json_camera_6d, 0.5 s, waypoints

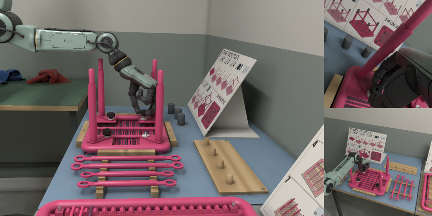R -64 7 1124, -3 96 27, 99 7 -15, 19, tips 19 35 148, 31 74 150, 8 73 150, -13 52 68. Base. Camera 372, 3 -96 -27
{"arm": {"position": [-0.064, 0.007, 1.124], "rotation": [0.161, -0.258, 0.953, 0.986, 0.070, -0.148], "gripper": 0.019, "thumb": [0.019, 0.035, 0.148], "index": [0.031, 0.074, 0.150], "middle": [0.008, 0.073, 0.150], "ring": [-0.013, 0.052, 0.068]}, "base": [0.000, 0.000, 0.000]}

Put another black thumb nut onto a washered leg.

{"arm": {"position": [-0.064, 0.012, 1.125], "rotation": [0.305, -0.245, 0.920, 0.952, 0.108, -0.287], "gripper": 0.005, "thumb": [0.020, 0.045, 0.146], "index": [0.030, 0.068, 0.148], "middle": [0.007, 0.069, 0.148], "ring": [-0.013, 0.052, 0.068]}, "base": [0.000, 0.000, 0.000]}
